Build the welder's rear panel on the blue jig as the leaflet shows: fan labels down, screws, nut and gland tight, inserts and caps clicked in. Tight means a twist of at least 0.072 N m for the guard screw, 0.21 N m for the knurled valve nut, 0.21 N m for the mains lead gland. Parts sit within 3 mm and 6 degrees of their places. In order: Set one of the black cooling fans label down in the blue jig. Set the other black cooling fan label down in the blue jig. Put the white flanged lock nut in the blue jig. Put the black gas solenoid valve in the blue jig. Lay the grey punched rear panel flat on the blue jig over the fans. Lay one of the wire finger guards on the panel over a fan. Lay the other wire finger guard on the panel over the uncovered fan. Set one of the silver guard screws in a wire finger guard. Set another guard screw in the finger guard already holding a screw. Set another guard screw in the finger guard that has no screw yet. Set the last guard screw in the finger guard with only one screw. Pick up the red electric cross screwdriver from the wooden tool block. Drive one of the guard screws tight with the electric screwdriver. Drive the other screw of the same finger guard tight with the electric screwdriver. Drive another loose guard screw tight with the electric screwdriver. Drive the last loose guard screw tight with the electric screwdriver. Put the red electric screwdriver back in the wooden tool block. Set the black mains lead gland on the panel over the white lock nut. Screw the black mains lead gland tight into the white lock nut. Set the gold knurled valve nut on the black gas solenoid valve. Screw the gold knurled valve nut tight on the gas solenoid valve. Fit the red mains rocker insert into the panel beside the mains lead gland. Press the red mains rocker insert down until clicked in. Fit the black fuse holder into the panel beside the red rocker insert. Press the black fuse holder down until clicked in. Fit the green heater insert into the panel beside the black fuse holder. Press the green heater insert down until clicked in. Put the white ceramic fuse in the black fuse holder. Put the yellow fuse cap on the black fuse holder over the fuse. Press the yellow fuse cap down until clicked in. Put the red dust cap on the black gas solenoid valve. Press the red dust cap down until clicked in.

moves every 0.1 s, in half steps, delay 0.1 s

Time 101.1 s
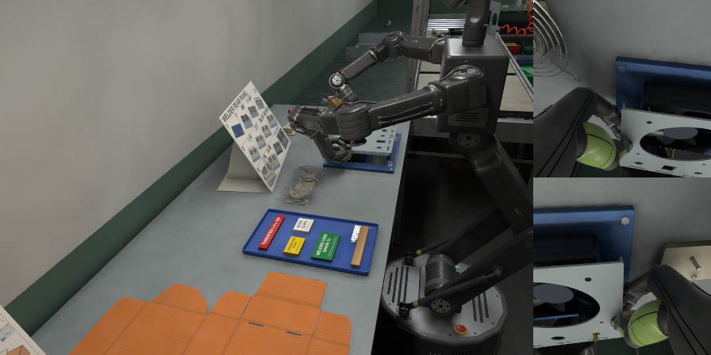C528 R593661657559517421520591535001t515538623i525549624m507559625r490543556l478541551e627595703 L560660587594521525509410542003t514462623i522449624m505440625r490457556l478458551e553609519

hold
R503502497 L503502497
R503506497t513539476i494486493 L503508497e500500504
R502508496502502501500 L503510497499498502500e498496504
R501506498 L503506497e499500502
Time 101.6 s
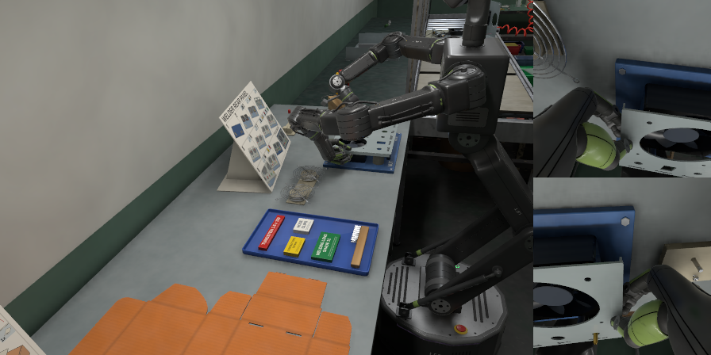C528 R593662657558518421521591535001t515538623i526549623m507559625r490543556l478541551e627595703 L560662587594521525509410543003t513462623i522449624m505440625r490457556l478458551e553609519

Ri493486492 L503502497t514460475m499526483
hold
hold
Ri496486493
hold
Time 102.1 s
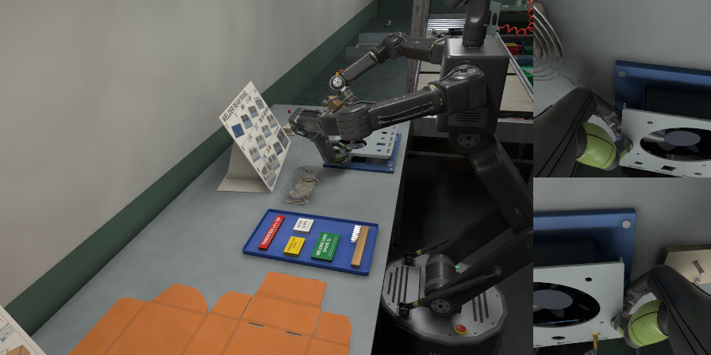C528 R593663657558518421520591535002t515538623i523551624m506559625r490543556l478541551e627596703 L560663587594522525510410543003t514462623i522448625m506440625r490457556l478458551e553609519

hold
R501498498i493486493m497471479
hold
R501496498
hold
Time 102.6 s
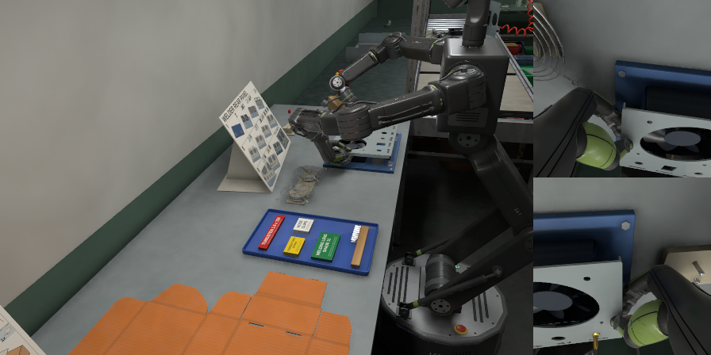C528 R593663657558518421520591535002t515538623i524550624m507559625r490543556l478541551e627596703 L560663587594522525510410543003t514462623i522448625m506440625r490457556l478458551e553609519

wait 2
R503502499 L503502499
R503506499 L503506499499498502500
R503506499503502499500 L501506498
R501504498 L501504498
hold
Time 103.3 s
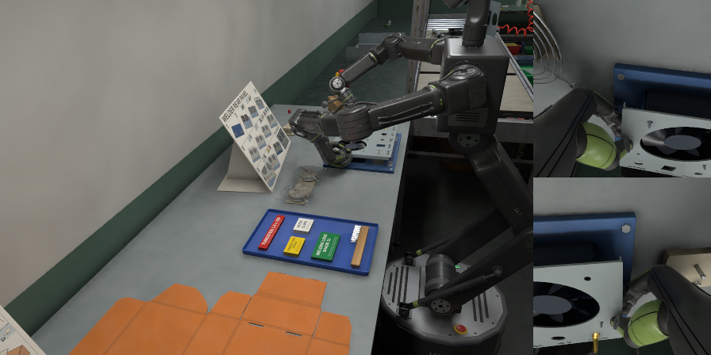C528 R593665657558519421519591536002t515538623i524550624m507559625r490543556l478541551e626596702 L560664587594522526510410542003t514462623i522448625m506440625r490457556l478458551e553609519

R503500499
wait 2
R503500499500500500500t507522491i497493497m499484491 L503500499500500500500t508478491i499508497m499514493
Rt500501500i500499500m500499500 Lt499500500i500501500m500501500
Rt500498500i500502500m500502500 L503498499499500502500t500502500i500498500m500498500
Rt500497499i501503499m499505500 Lt500504500i500496500m500495500
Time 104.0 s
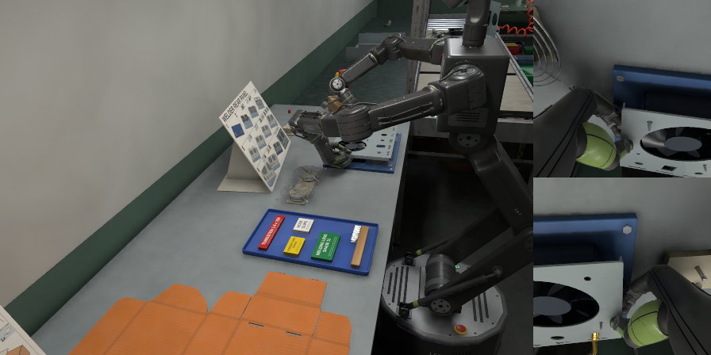C528 R593665657559519421519592535004t515536624i524552625m508559625r490543556l478541551e626597702 L560665587594522525510410542004t514463623i523447625m506440625r490457556l478458551e553610519

R502498496t500491499i501513500m500512500r500499502l500499501 Lt501510500i501486500m500489500r500501502l500501501
Rt501484500i500522500m499517500r500497503l500498505 Lt502517500i501480499m500483500r500503503l501503503
Rt500487501i500517501m499509501r500499505 Lt501512501i500484500m500489501r500502506l501502505
Rt500494501i500514501r500499503 Lt501506501i500493500m501498501r500501504
Ri499512501m500502501r500500502l501500502 Li500496501r500500503l500500502
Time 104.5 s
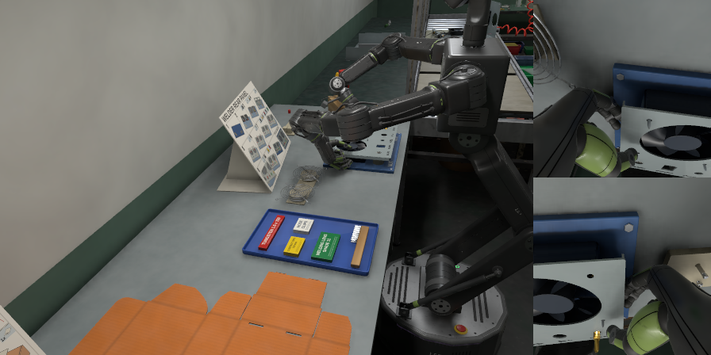C528 R593665657558519421519591536032t515522623i524565624m506572624r490541559l478539555e626596702 L560664587594523525511410542035t515478624i523430624m506426625r490460559l479461554e553610519

Ri499512501r500499505l501500502 Lt500499500i501496501r500500502l500500503
Ri500513501 L500502500r500500502
Ri501513501l500500502 Li501495501m500501500r500500502l500500503
Ri501512500r500500502l500500502 Lr500500502
Ri502511500 Li501495500r500500502
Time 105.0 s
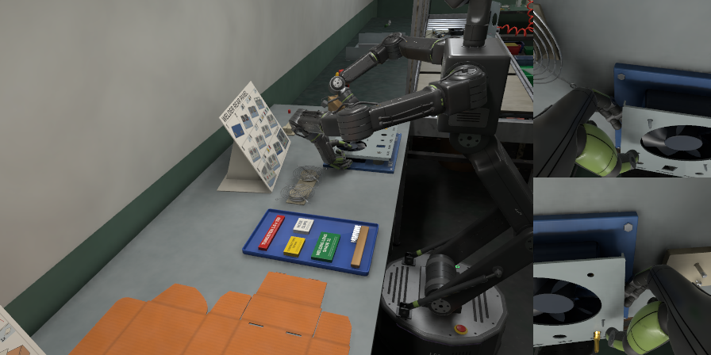C528 R593665657558520421518591537036t515521624i522571625m506573625r490540565l479539558e626596702 L560664587594523525511410542035t515479624i523429625m507428625r490460564l478461558e553610519

Lm500499500
Lr500500501
R500506504i503511500m501500500 L496500498i502494500
R495504511498500499500 L489498495
R493504521m500499500 L483498490i502494501
R494502528i503511500 L479498484i501494501
R501498531i503511501e504494502 L480494476
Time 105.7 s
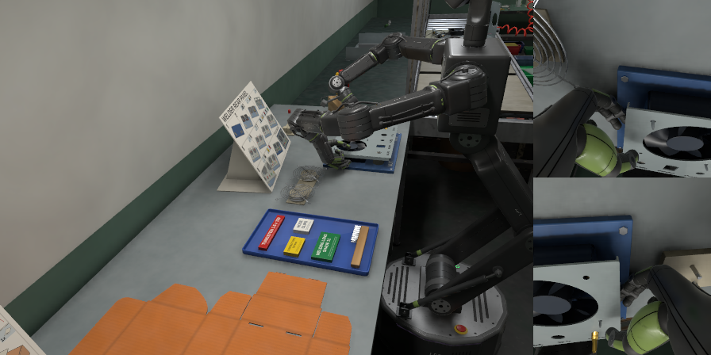C528 R592664659558520421519591536037t515521624i523572625m507573625r490540566l478539559e626596702 L558664586594523525511410542036t515479624i524428625m507427625r490460566l478461559e553609520

R510490535 L485486467
R513472530 L491470472i499502500
R511452518i500498500 L498450486i499504500
R505444504i498492499 L502444496i499504499
R503454499i498491499 L503454499
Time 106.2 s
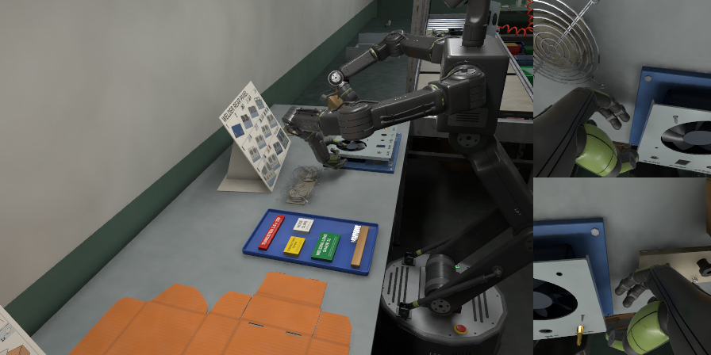C528 R593659666558519421519591536041t515521624i526582626m506572625r490540566l478539559e629593704 L554658580594523525511410542037t515479624i524425626m507427625r490460566l478461559e553606515

R501468498i498493500 L503470499501500498500i500501500
L501486498
hold
hold
hold
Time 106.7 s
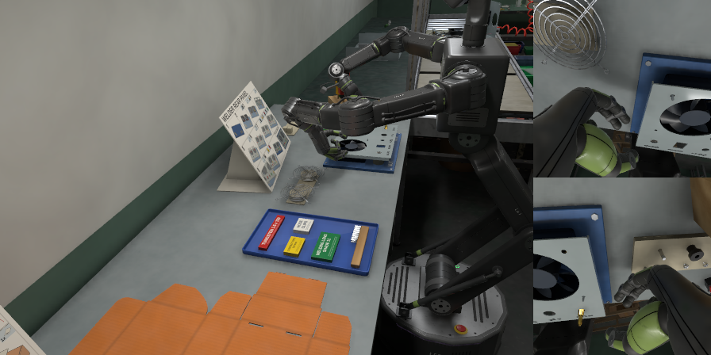C528 R593652666558519421519591536036t515521624i523572626m506572625r490540566l478539559e631590705 L554652580594523525510410542036t515479624i524427626m507427625r490460566l478461559e553604514

hold
hold
hold
L503500499
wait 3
L501498498t500516500i498509501m497486500r500506500l502504501
Li498518495m498480502
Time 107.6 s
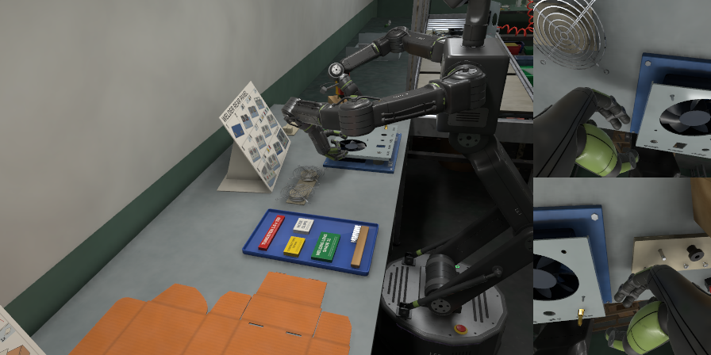C528 R593652666558519421519591536036t515521624i523572626m506572625r490540566l478539559e631591705 L555652580594523525510410542037t515479624i524428626m507427625r490460566l478461559e553604514

Li498519495m498480502r500506501l502503501
Li498518493m500480499l502502502
Li498517491m500480497
Li498515491m500480496
Li499510492m500480494
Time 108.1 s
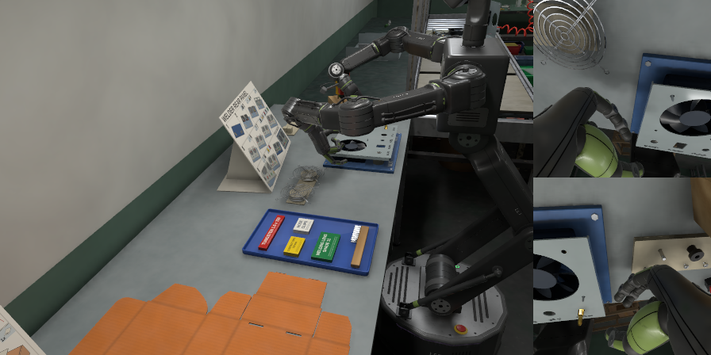C528 R593652666558519421519591536036t515521624i523572626m506572625r490540566l478539559e631591705 L555652580594523525510410542054t515494624i520457616m504393625r491467568l480466562e553604514

Li500506493m500484495
Lm500488496r500500499
Li500503495m500493498
Li500502494m500494498
Li499502494m500496499
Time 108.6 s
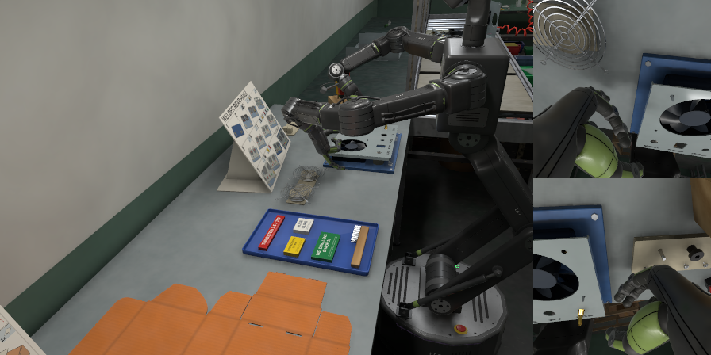C528 R593652666558519421519591536036t515521624i523572626m506572625r490540566l478539559e631591705 L555652580594523525510410542061t515495624i520466606m504372619r491467568l481466562e553604514

R501494498 L501496498i500502494
R501478498502500501500 L495480498500504504500i500502494
R500460500505496502500 L484464497499508511500i500501494e495472511
R499442502511490509500 L469454495497514521500i500501494
R498434504518484515500e504452495 L457452493495520526500i500500494e490434531
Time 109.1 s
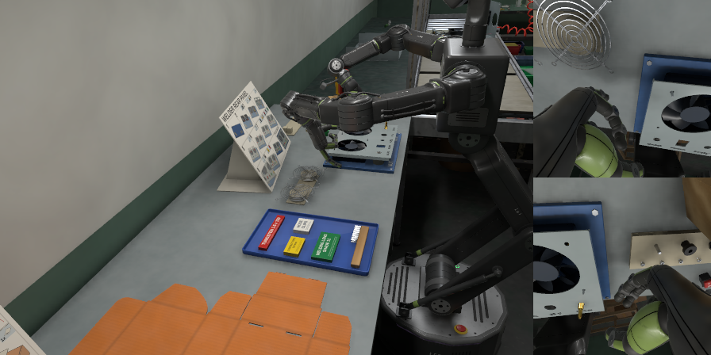C528 R593647666559522423517591539036t515521624i523572626m506572625r490540566l478539559e631588705 L552647580594528521517411542061t515495624i519469595m504368618r491467568l481466562e553601515

R497436503521480516500e503448493 L452452494494522528500i500500494e496422538
R497442503523480517500e502454492 L451456493495522531500i500500495e499430535
R497450503522478519500e503460493 L451460493495524531500e506436531
R497454503524478520500 L451460493495524531500e506444529
R497456503524478520500 L452458494495524531500e506456525
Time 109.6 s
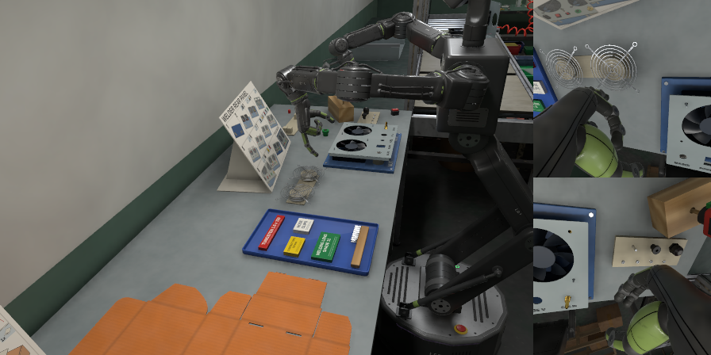C528 R592633668566546441493582557036t515521624i523572626m506572625r490540566l478539559e634576704 L538637578585553500548422539061t515495624i519469588m504368618r491467568l481466562e552583522

R497458503524478520500 L453458492495522531500e507464519
R495460502523478517500 L453460492495522531500e509464515
R497460501523478517500 L453460492495524531500e509466513
R497458501524478520500 L453460492499524530500e507472503
R499460502521478521500 L454462490505522528500
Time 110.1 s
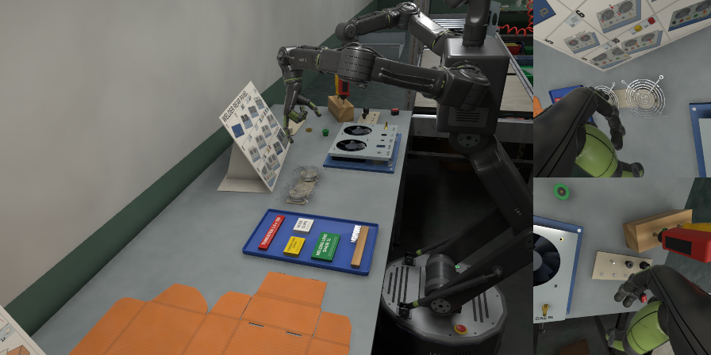C528 R591623670566568467468565569036t515521624i523572626m506572625r490540566l478539559e635567701 L524627575565574481575441529061t515495624i519469588m504368618r491467568l481466562e554572527

R499460502516480523500 L455460488510522527500
R500460504511480525500 L455462488515522525500
R500460504507478527500 L455462488518524524500
R500460504502478529500 L455460488520524524500
R500460504499478530500 L455462488520522524500
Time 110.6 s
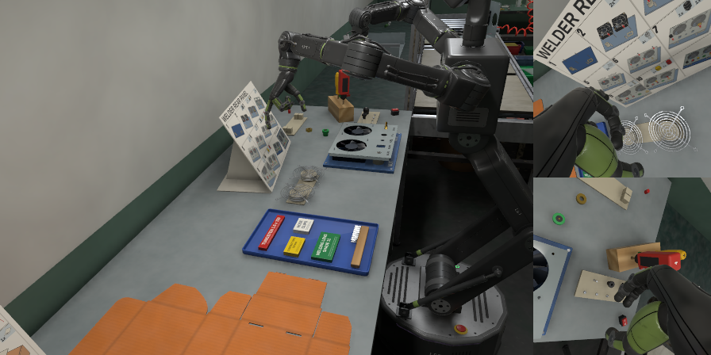C528 R589613672552585488441545567036t515521624i523572626m506572625r490540566l478539559e642562702 L510618573541589480591459505061t515495624i519469588m504368618r491467568l481466562e556567521

R502460505501480531500 L453462487520522524500
R502462505502480529500 L453462487520524524500
R501462507502478529500 L453462487520524524500
R499462506500478529500 L454464485520522524500
R502462505499478530500 L454466485520522524500
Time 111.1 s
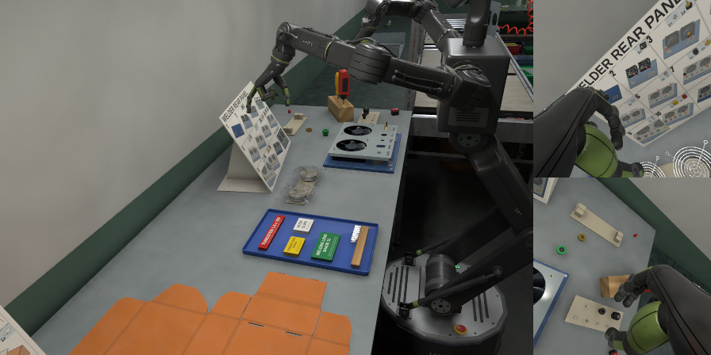C528 R588604675528596497419525553036t515521624i523572626m506572625r490540566l478539559e655564706 L496608570517598490596481479061t515495624i519469588m504368618r491467568l481466562e559567510

R502462505501478531500 L463470490515518520500
R502464505502480529500 L471476491512514517500
R502470505500482524500 L485486495
R502478505501486518500 L497496497503502503500
R501486503
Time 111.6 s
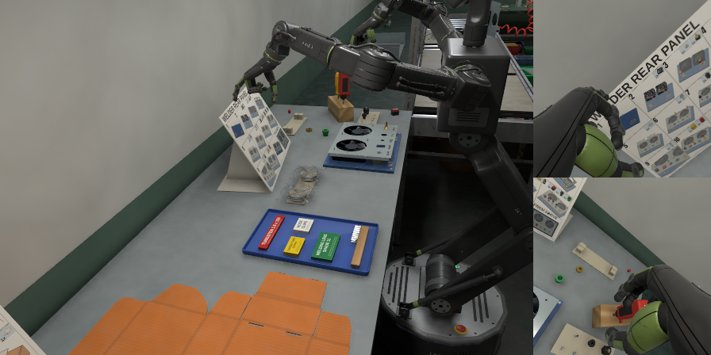C528 R587595677503600501407502537036t515521624i523572626m506572625r490540566l478539559e667570710 L487602568503600500594498466061t515495624i519469588m504368618r491467568l481466562e560570504

R503494499498498504500
R501498498499500502500 L501498498
hold
hold
R503498497 B499500500
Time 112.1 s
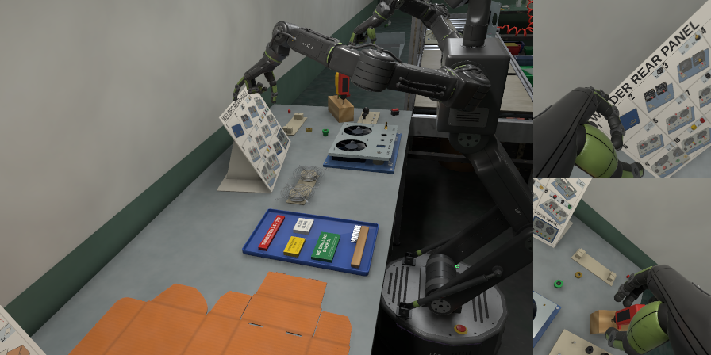C528 R587594677500600501407499536036t515521624i523572626m506572625r490540566l478539559e669572710 L487603568502600500594498466061t515495624i519469588m504368618r491467568l481466562e560570504

B492497500
B479493500
B465489500
B453486500
B446484500
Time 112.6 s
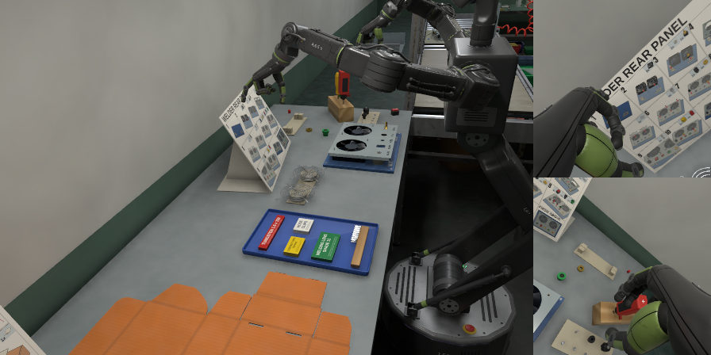C528 R597594676500600501407500536036t515521624i523572626m506572625r490540566l478539559e678572710 L497603568503600500594497466061t515495624i519469588m504368618r491467568l481466562e569570503

B444483500
B448484500
B456486500
B467490500
B482494500
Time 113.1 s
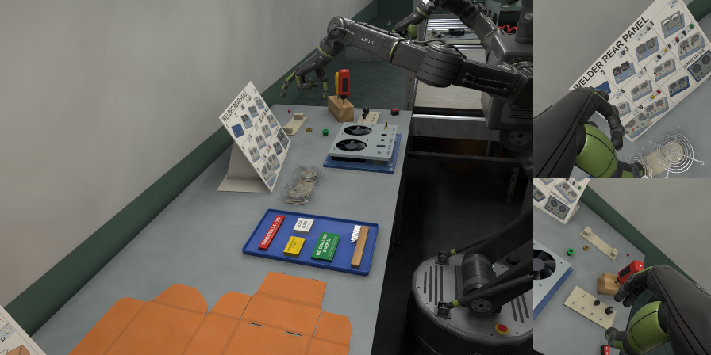C528 R628594676499600501407499536036t515521624i523572626m506572625r490540566l478539559e706572709 L527602567502600500594498466061t515495624i519469588m504368618r491467568l481466562e597570503

hold
hold
hold
hold
hold
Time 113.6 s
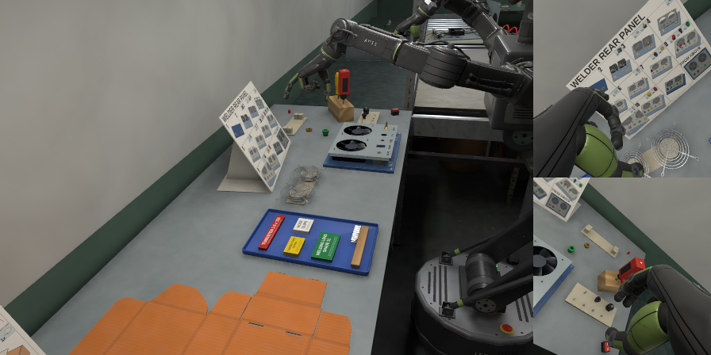C528 R628595676500600501407500536036t515521624i523572626m506572625r490540566l478539559e710572709 L528603567503600500594497466061t515495624i519469588m504368618r491467568l481466562e601570503

hold
hold
hold
hold
R501498498 L501516498
